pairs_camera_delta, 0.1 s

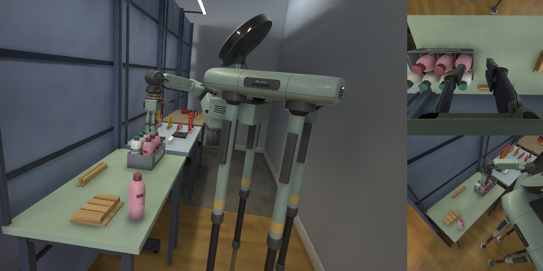R -252 -32 1188, -10 96 26, -10 25 -96, 46. Base. Camera 517, 9 -96 -25

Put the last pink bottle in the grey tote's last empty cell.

position x=+5 y=+15 z=-57 rotation rx=-0.6 ry=-0.1 rz=-0.1 | base forward=+0 left=+0 turn_left=+0.0
